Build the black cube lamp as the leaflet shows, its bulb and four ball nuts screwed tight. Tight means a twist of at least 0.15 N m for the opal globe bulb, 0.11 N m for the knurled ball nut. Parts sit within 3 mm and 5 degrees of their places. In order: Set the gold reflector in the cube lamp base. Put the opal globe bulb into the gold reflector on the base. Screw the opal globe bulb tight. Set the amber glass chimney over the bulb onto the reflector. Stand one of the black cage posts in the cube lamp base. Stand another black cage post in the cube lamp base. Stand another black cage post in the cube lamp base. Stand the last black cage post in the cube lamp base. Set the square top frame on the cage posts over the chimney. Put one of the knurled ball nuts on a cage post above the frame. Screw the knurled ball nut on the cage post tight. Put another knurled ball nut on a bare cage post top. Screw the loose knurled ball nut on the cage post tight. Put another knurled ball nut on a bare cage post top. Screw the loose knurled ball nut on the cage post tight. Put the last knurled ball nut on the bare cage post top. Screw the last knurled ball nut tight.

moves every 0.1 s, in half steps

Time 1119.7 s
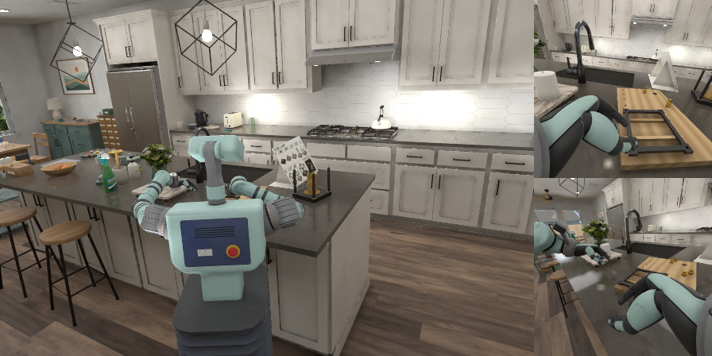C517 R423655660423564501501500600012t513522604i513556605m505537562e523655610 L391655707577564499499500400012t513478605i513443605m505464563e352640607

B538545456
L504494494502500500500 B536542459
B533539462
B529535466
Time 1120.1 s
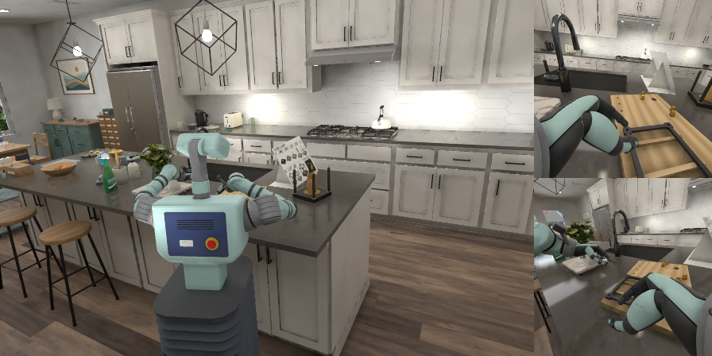C517 R423655678424564510513500599012t513522604i513556605m505537562e515655616 L397655729576564490486500401012t513478605i513443605m505464563e345640636

B525531470
B522527474
B518522479
B514517483
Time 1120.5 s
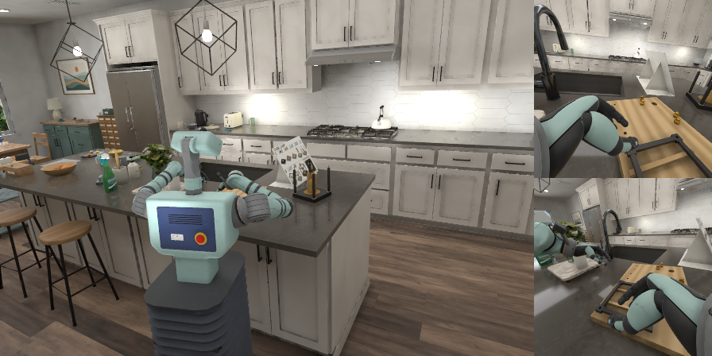C517 R423655689425564516521500598012t513522604i513556605m505537562e511655621 L401655741575564484479500402012t513478605i513443605m505464563e342640654

B510513488
B506508493
hold
hold
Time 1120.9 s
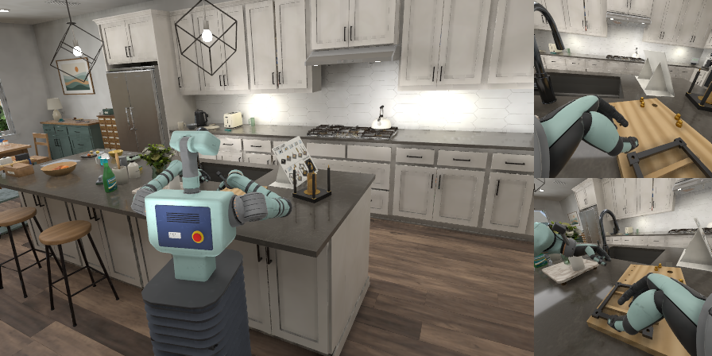C517 R423655692425564517522500597012t513522604i513556605m505537562e509655622 L402655744575564483477500403012t513478605i513443605m505464563e341640660

hold
hold
hold
hold
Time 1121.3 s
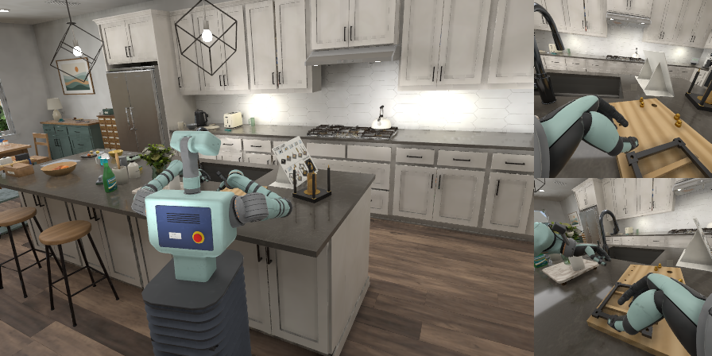C517 R424655692425564517522500597012t513522604i513556605m505537562e509655622 L402655744575564483477501403012t513478605i513443605m505464563e342640660

hold
hold
R504498498 L502492494
R508512506 L504476496
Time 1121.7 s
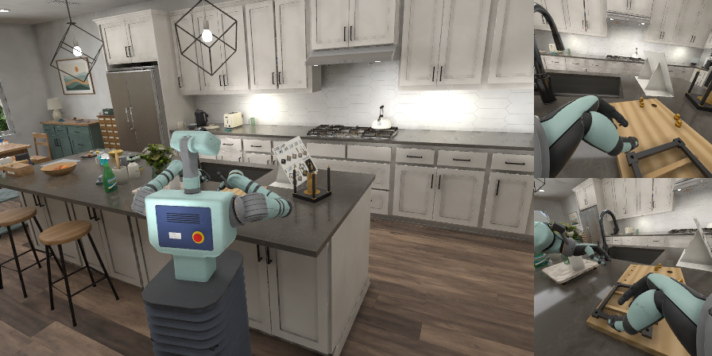C517 R424655692425564517522500597012t513522604i513556605m505537562e509655622 L402654744575564483477501403012t513478605i513443605m505464563e342640660

R513530517500502500500 L510468496500502500500
R521546527500504500500 L528496495
R525558533500504500500 L548534496500502500500
R518560535500504500500 L556564497500504500500
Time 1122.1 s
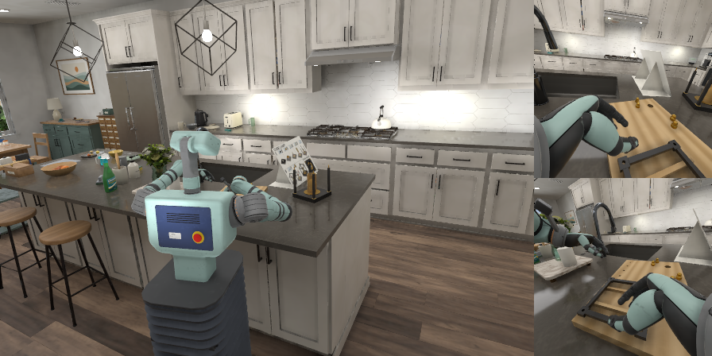C517 R428667699426564518524500597012t513522604i513556605m505537562e509659620 L409657744575564481475500403012t513478605i513443605m505464563e345640661

R507556530502504500500 L556576495
R493544520 L542574494
R484526509 L526566491502502502500
R488510501500502500500 L521546489
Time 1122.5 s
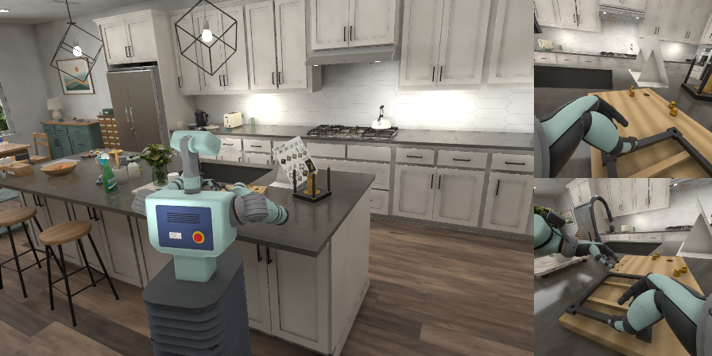C517 R426675703426564520526500597012t513522604i513556605m505537562e504664620 L418673743574564480473500404012t513478605i513443605m505464563e353648660

L521526489500500500500
L514510491
hold
L502496496
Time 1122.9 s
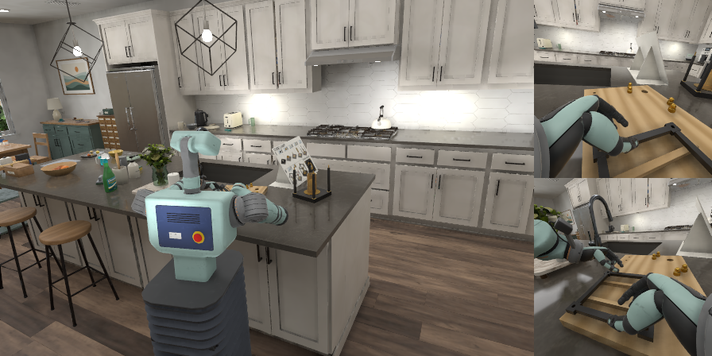C517 R426676703426564520526500597012t513522604i513556605m505537562e504664620 L420676743574564480474500404012t513478605i513443605m505464563e355650660

hold
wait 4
R500494496
hold
hold
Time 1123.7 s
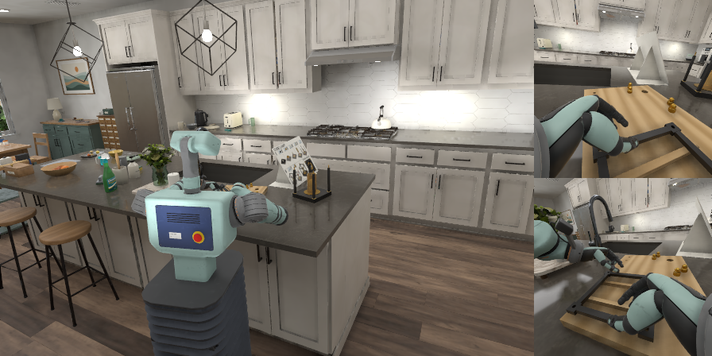C517 R426675703426564520526500596012t513522604i513556605m505537562e504664620 L420676743574564480474500404012t513478605i513443605m505464563e355650660

hold
R494504500 L510502492
R484512501 L518508491
R478518503 L525512489
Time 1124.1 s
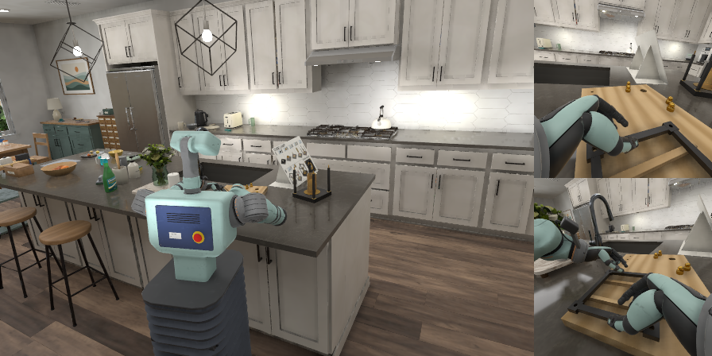C517 R423677704426564520526500597012t513522604i513556605m505537562e502665620 L423677742574564480474500404012t513478605i513443605m505464563e356651660

R476520503 L527516489
R480516503 L521514489
R486510501 L514508491
R492504498 L508502494
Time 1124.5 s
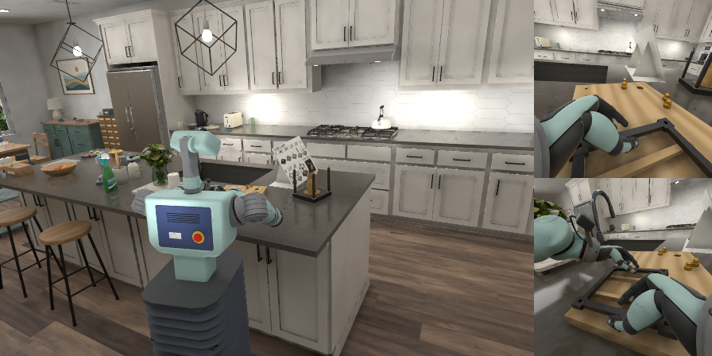C517 R419681705426564520526500597012t513522604i513556605m505537562e498666621 L427681741574564480474500404012t513478605i513443605m505464563e358653659

hold
hold
Rt500502500i500498500 Lt500497500i500503500
R502496498t500505500i500496500 Lt500495500i500505500
Lt500495500i500506500
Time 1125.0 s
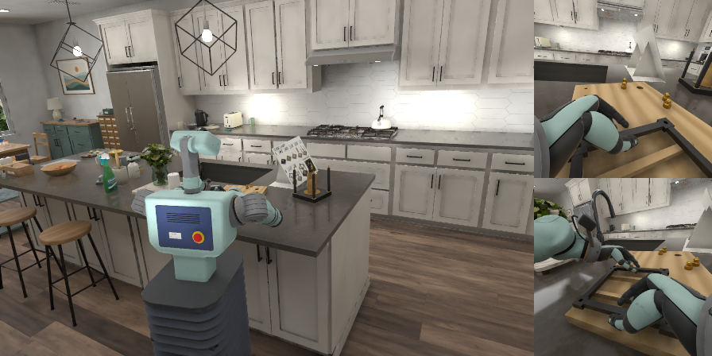C517 R419681705426564520526500597008t513525604i513554605m505537562e497666621 L427681741574564480474500404007t513475605i513447606m505464563e358653659

Rt500504500i500496500 Lt500495500i500506500
Rt500504500i500496500 Lt500500499i501506500
Rt500504500i500496500 Lt500501500i501506500
R502496498500498500500t500504500i501496500 Lt500496499i501504499m500500499
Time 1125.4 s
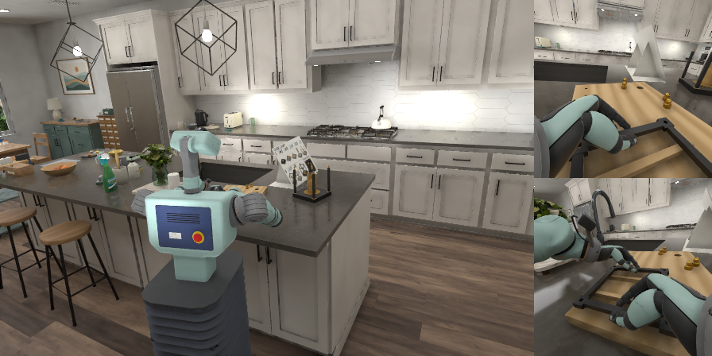C517 R419681705426564520526500597003t513528605i513550605m505537562e497666621 L427681741574564480474500404004t513474604i513451606m505464563e358653659

Rt500501500i500499500 L502496494t501487497i502512495m500500498
R500498496t500509497i501493497m500500499 Lt502480493i503519491m500500497
Rt501517494i502485494m500500497 Lt502479491i504521489m500500497
Rt502522491i504481491 Lt502479492i503521490m500500497
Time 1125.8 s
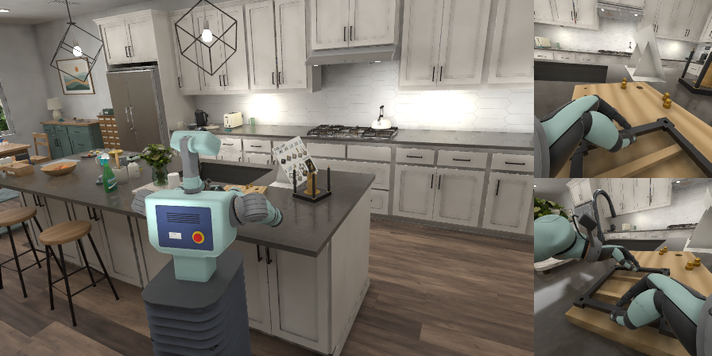C517 R419681705426564519525500597001t513529604i513549605m505537561e498666621 L427681741574564480474500404001t513471604i514453605m505463560e358653659

Rt502520491m500500497 Lm500500497
Rt502521491i504481491m500500497
Lm500500497
Rm500500497
R502494498 L500494496
R502482498 L500482496m500500498
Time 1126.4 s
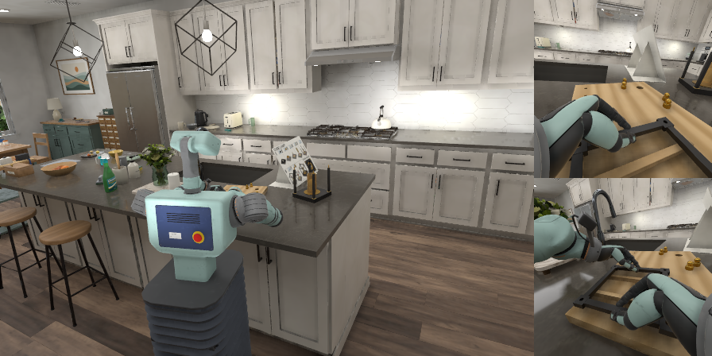C517 R419681705426564519525500597000t513530604i513548605m506537556e498666621 L427681741574564480474500404000t513471604i514452605m506463555e358653659

R502468496m500500498 L502468496
R504456496e507476512 L504456494
R506446494e509472514 L506446492m500499498
R512434493m500500498e513468513 L510432490
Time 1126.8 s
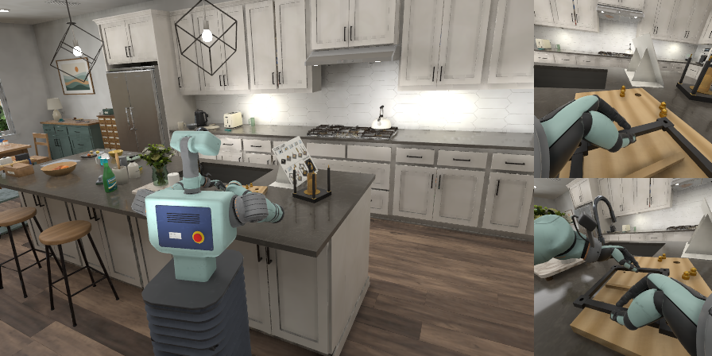C517 R420671704426564520526500597000t513530604i513548605m506537554e499662623 L428671741574564480474500403001t513471604i514452605m506463553e356649660

R516422491e517462513 L517422489
R520414491e519456515 L521412489
R525410489 L523408489
R529406489 L529408487
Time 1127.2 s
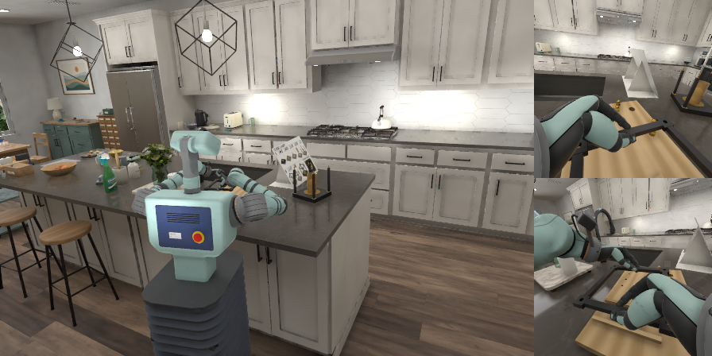C517 R425653703426564520526500597000t513530604i513548605m506537553e504653625 L432653739574564480474500404001t513471604i514452605m506462553e356641663

R533408487 L533410485e518448511
R543416484500494500500 L537416484500494500500
R555424480500488500500 L539424480500488500500
R565430479500482500500 L541430478500484500500
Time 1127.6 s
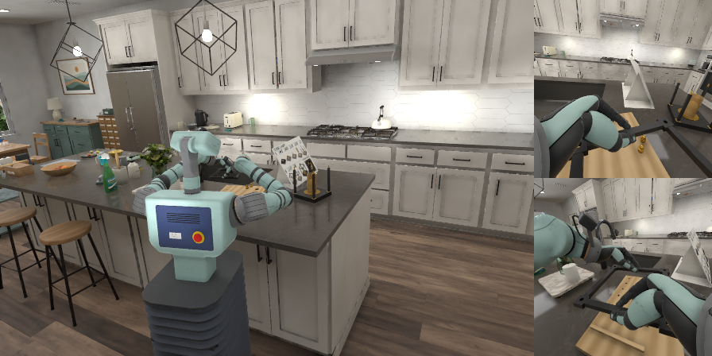C517 R435636700425564515520500598000t513530604i513548605m506537553e511643626 L440636736575564484480500402001t513471604i514452605m506462553e358631664

R571438479500480500500 L543438478500480500500
R569450481500480500500 L543450478502480500500
R563458481500482500500 L539458480502484498500
R549468486500486500500 L531468483500488498500
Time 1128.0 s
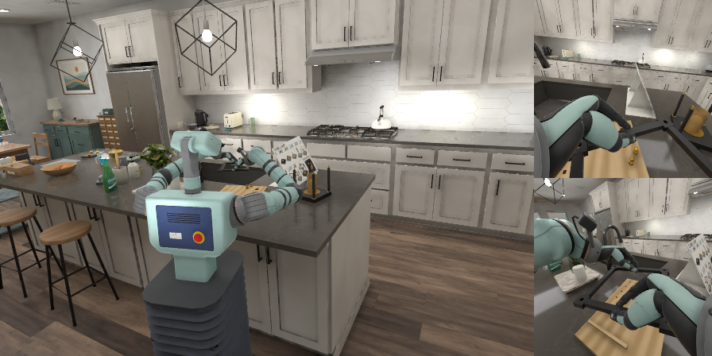C517 R449626696424564505506500600000t513530604i513549605m506537553e521638621 L450626733577564495493500400001t513471604i514453605m506462552e360623665

R535478490500490500500 L521478487500490500500
R516488493500494500500 L508488492
L500492496t503479491
R498496498
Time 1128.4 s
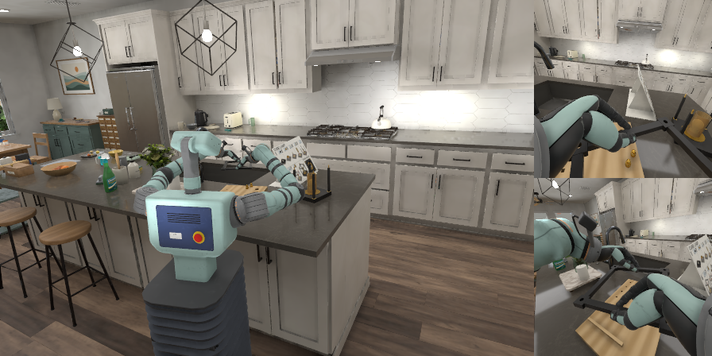C517 R453625695423564502503500600000t513530604i513549605m506537553e523636620 L452624732577564498497500400001t513471604i514453605m506462552e362621665

L498496496
hold
hold
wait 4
B500499500
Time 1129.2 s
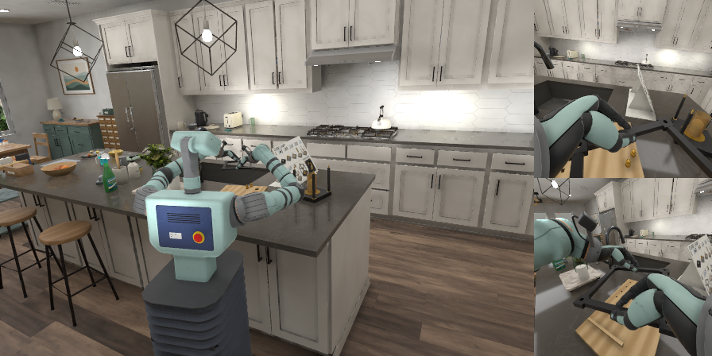C517 R453625695423564502503500600000t513530604i513549605m506537553e523636620 L452624732577564498496500400001t513471604i514452605m506462552e362621665

R498496496 B499494500
B498487500
R504496494 B497480500
B495473499
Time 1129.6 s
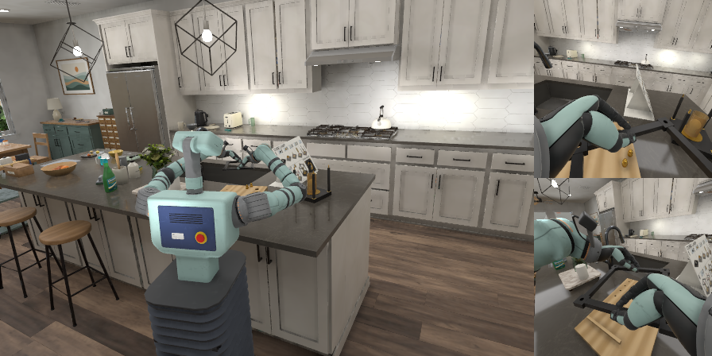C517 R456625694424565502503500600000t513530604i513549605m506537553e528636618 L455624730577564497496500400001t513471604i514452605m506462552e367621663

B494467499
B494461499
B493455499
B491450499
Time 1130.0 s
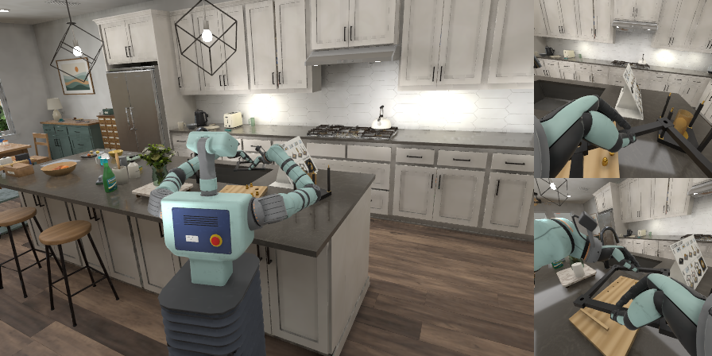C517 R473625686424564502503500600000t513530604i513549605m506537553e544636611 L472624723577564497496500400001t513471604i514452605m506462552e383621656

B490445499
B490441498
B490438498
B489434498
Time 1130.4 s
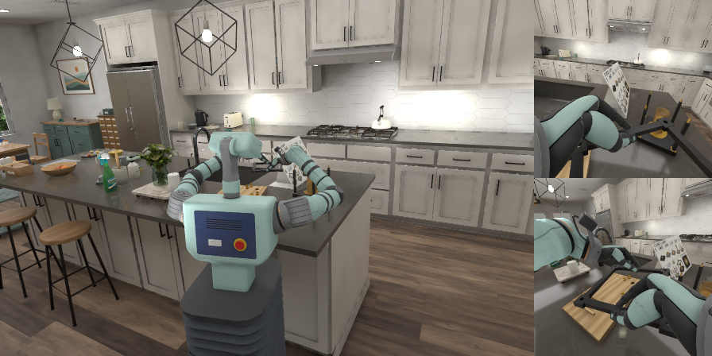C517 R497625675424564503504500600000t513530604i513549605m506537553e568636599 L497624712577564497496501400001t513471604i514452605m506462552e407621646

B488432498
B488431499
B488429499
R500496496 B488429498
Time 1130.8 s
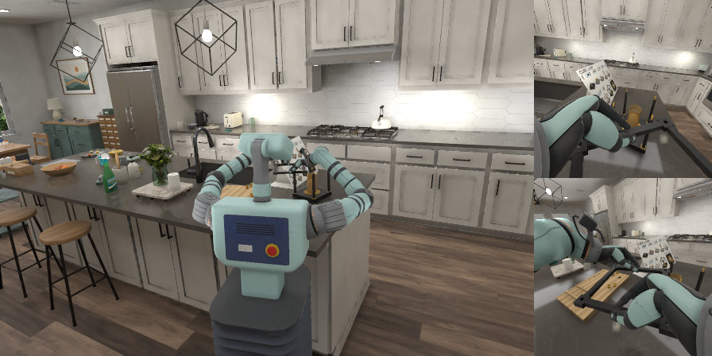C517 R526625662423564503504500600000t513530604i513549605m506537553e596636586 L526624699577564497495500400001t513471604i514452605m506462552e435621633

B488429498
B489430498
B489432498
B489435499
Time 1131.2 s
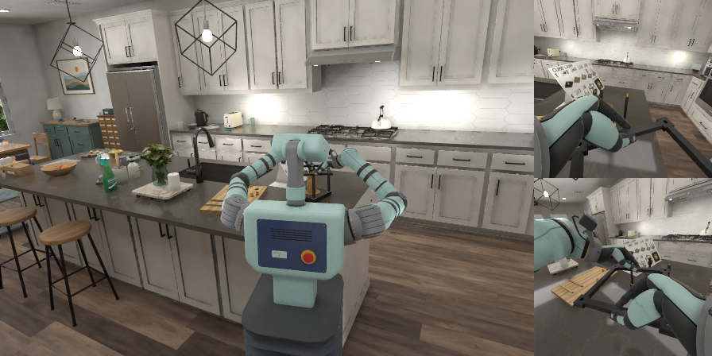C517 R555625649423564503505500600000t513530604i513549605m506537553e625636572 L555624686576564496495500400001t513471604i514452605m506462552e464621620

B489438499
B490441498
B491445498
B492450499
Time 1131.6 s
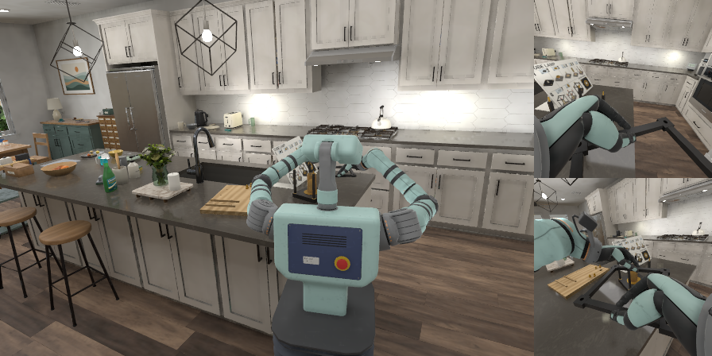C517 R580625637423564504505500600000t513530604i513549605m506537553e649636560 L580624674576564496494501400001t513471604i514452605m506462552e489621609

Rt504520492m500501500 B493455499
B493461499
B494467500
B496474500
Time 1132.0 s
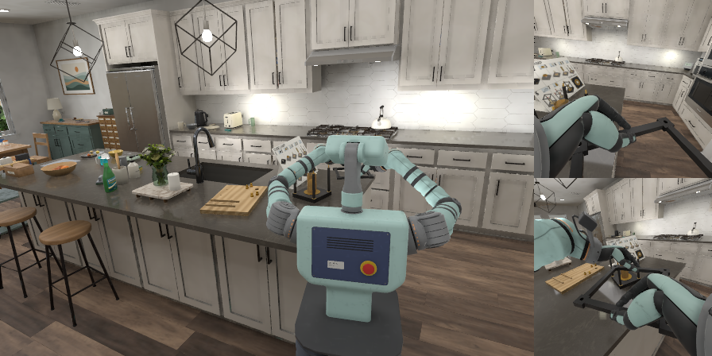C517 R597625629423564504505500600001t514530604i513548605m506538553e665636553 L597624666576564496494500400001t513471604i514452605m506462552e505621601

B497480499
B498487499
B499494500
B501497502
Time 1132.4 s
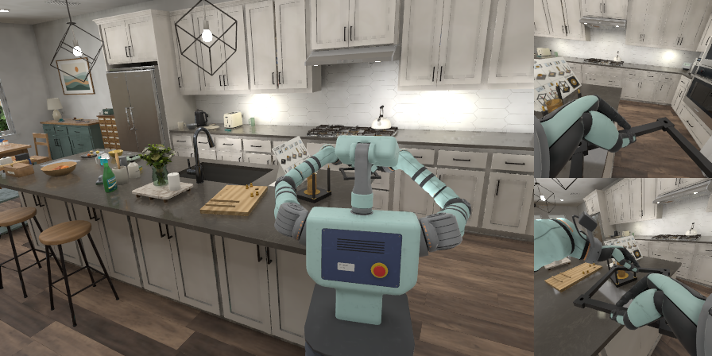C517 R603625627423564504505500600001t514530604i513548605m506538553e671636550 L603624663576564496494500400001t513471604i514452605m506462552e511621599

B506495507
B511490513
B517485518
B522480523
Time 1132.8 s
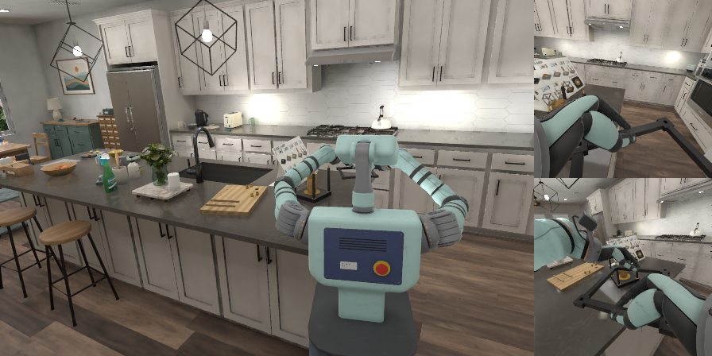C517 R601625631424565501502500600001t514530604i513549605m506538553e674637557 L600624668577564498497501400001t513471604i514452605m506462552e513621600

B527475529
B532471535
B536468539
B540465543
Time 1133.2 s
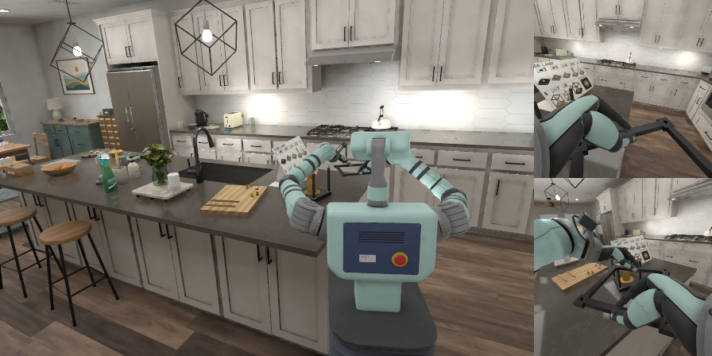C517 R603625644424564493492500600001t514530604i513548605m506538553e682636578 L598624681576564506508501400001t513471604i514452605m506462552e517621604

B544461547
B547458550
Rt502520492 B550457553
B552456555
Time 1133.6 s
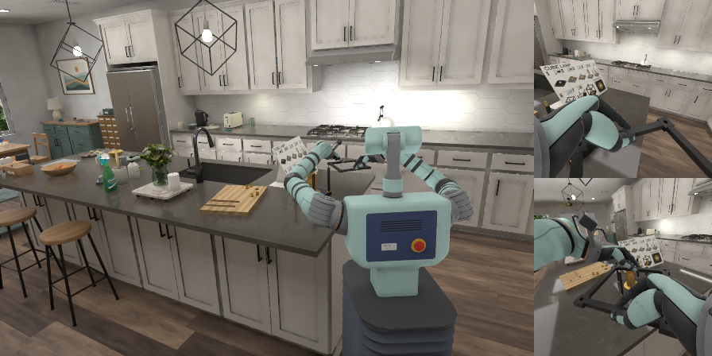C517 R602625664426564482477500597001t514530604i513548605m506538553e690636610 L592624699575564518523501403001t513471604i514452605m506462552e523621611

B553454556
B554453557
B554454557
B553454556
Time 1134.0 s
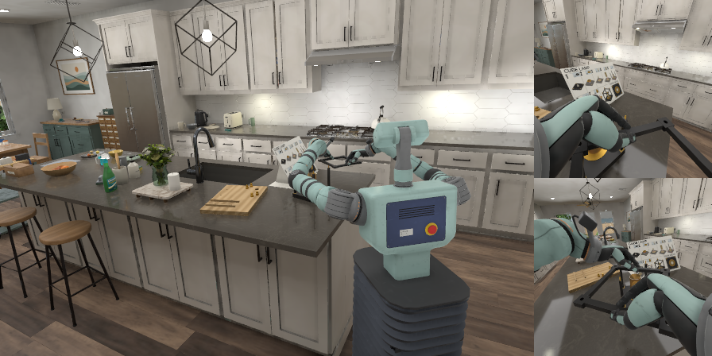C517 R597625686430564469460500592001t513530604i513548605m506538553e693636648 L581624719570564530539501408001t513471604i514452605m506462552e528621620

L496496496t503478491i503520491 B552454555
B551456554
B549458552
B545460548
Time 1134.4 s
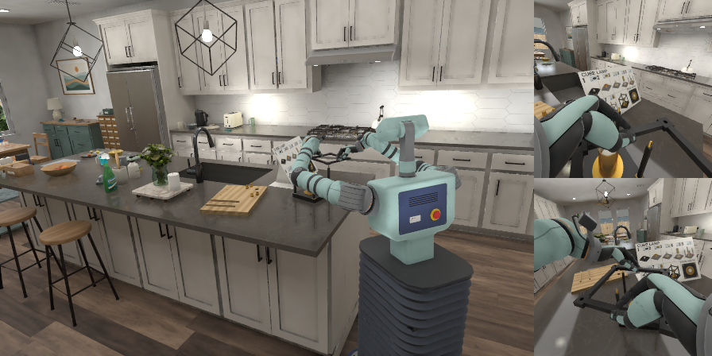C517 R589625706436564458446500584001t513530604i513549605m506538553e690636684 L568624736564564541554500416001t513471604i514452606m506462552e531621629

B542463545
B539466541
B534470537
B529474532
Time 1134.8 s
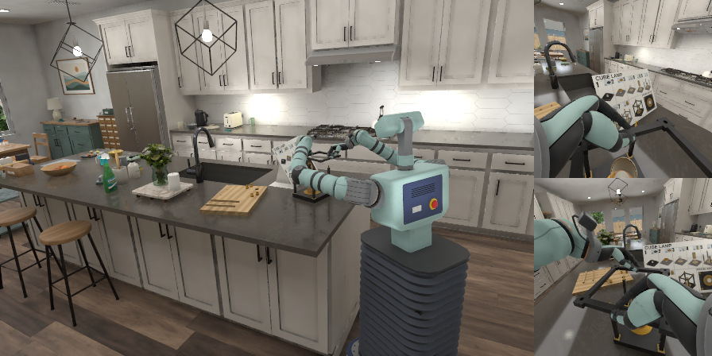C517 R580625720442564450435500576001t513530604i513549605m506538553e683636711 L555624747559564549564500423001t513471604i514452606m506462552e533621637

B525477526
B520482521
B514487516
B508492510
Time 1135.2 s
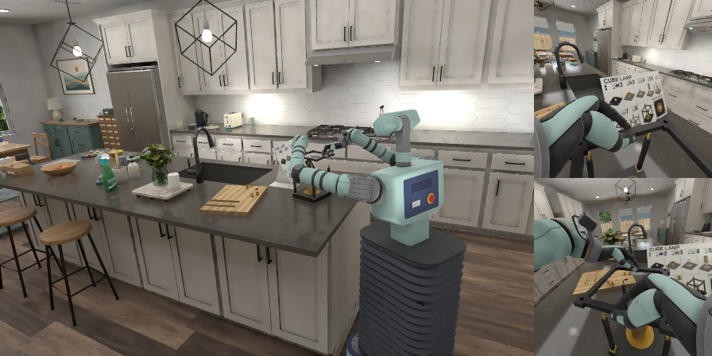C517 R575625728445564446430500572001t513530604i513549605m506538553e678636725 L548625753555564553569500428001t513471604i514452606m506462552e533621641

hold
hold
hold
hold
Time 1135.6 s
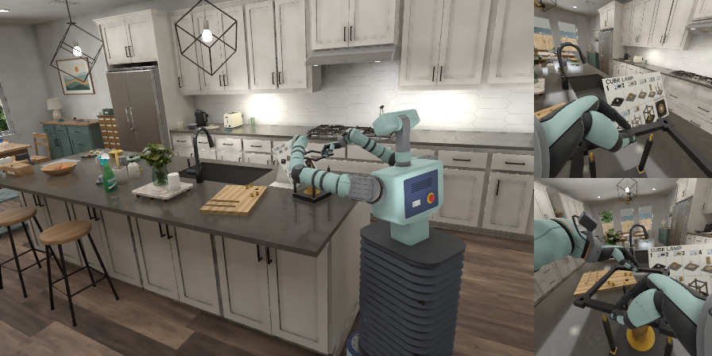C517 R574625727446564446430500571001t513530604i513549605m506538553e678636726 L547624752555564554570501428001t513471604i514452606m506462552e533621641

hold
hold
hold
hold
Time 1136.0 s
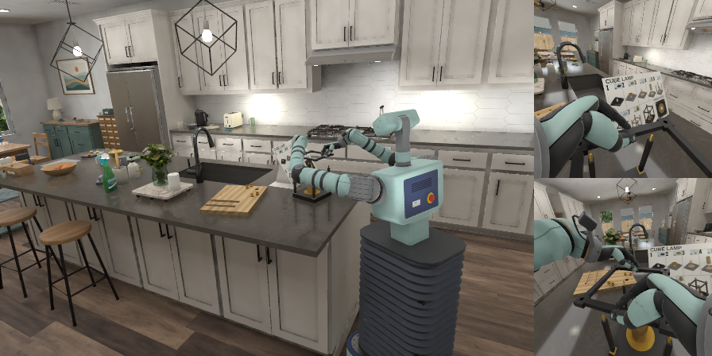C517 R574625728446564446430500571001t513530604i513549605m506538553e678636726 L547624753555564553570500428001t513471604i514452606m506462552e534621641

hold
R502508496 L502508496
R500524500 L502524498
R498540506 L500538506
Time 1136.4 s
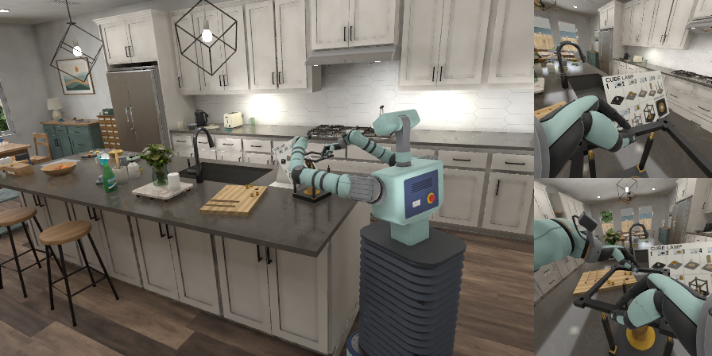C517 R574628727445564446430500571001t513530604i513548605m506538553e678638726 L547627752555564554570501428001t513470604i514452606m506462552e533623641

R495546514 L495546516500502500500
R491536530500502500500 L491536530
R488524540 L488524540
R493520528 L493520528
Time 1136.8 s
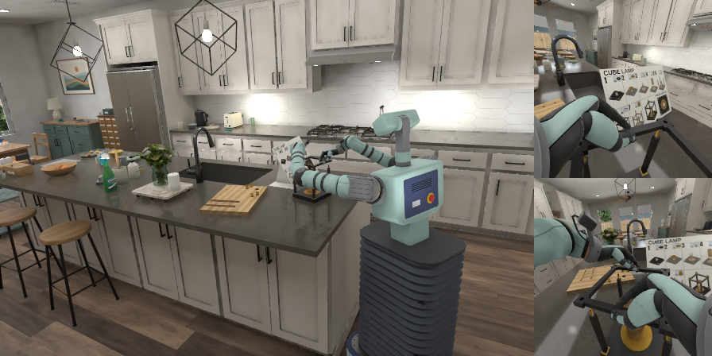C517 R572636734445564446430500572001t513530604i513549605m506538553e677643725 L545636759556564553569500427001t513470604i514452606m506462552e538627646

R500520510 L498520508
R502512500 L500510498
L502500494
hold
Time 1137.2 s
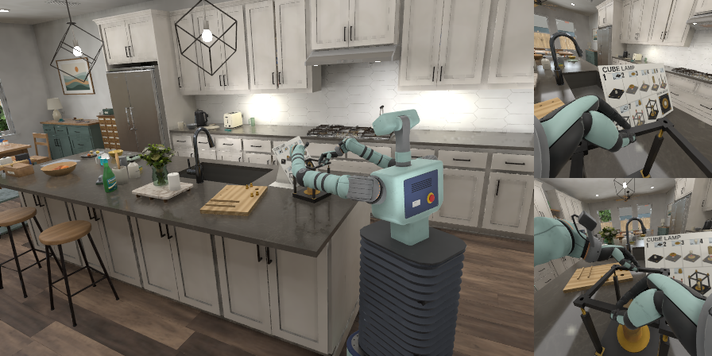C517 R571640735445564446430500572001t513530604i513549605m506538553e677645724 L545639760555564553569500428001t513470604i514452606m506462552e539628647

R502496496
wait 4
L500496496
hold
R502496494500498500500 L502496492500498500500
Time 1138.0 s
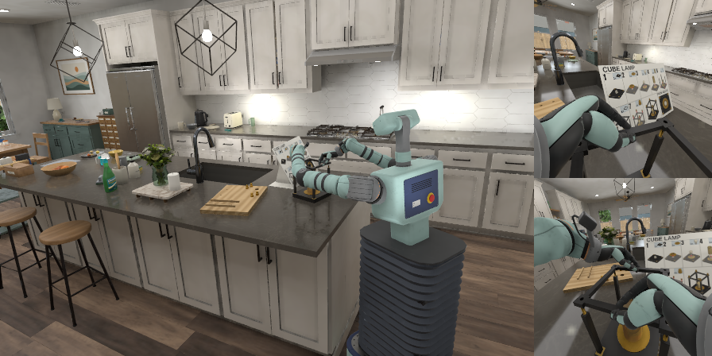C517 R571640735445564447430500572001t513530604i513549605m506538553e677645724 L545639760555564553569500428001t513471604i514452606m506462552e539628647

R504498492500496500500 L503496488500496500500
R504500494 L503500488
R502504496 L500504494
R502506496 L502506496
